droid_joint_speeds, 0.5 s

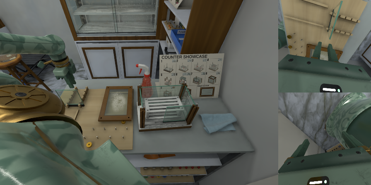R joints -38 9 -10 75 10 -39 5, -9 -254 641, 1 0 -100, -32 95 -1, 110. L joints 59 110 -84 92 123 -77 -43, 206 661 1078, 0 -1 -100, 70 71 -1, 22. Torso joints 477. Base. Camera 86 56 1517, 51 49 -71, 69 -72 0

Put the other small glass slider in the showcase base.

[0.00, 0.00, 0.00, 0.00, 0.00, 0.00, 0.00, 0.00, 0.06, -0.11, -0.30, -0.64, 0.27, 0.11, -0.70, 0.80, 0.000, 0.000, 0.000, 0.000]
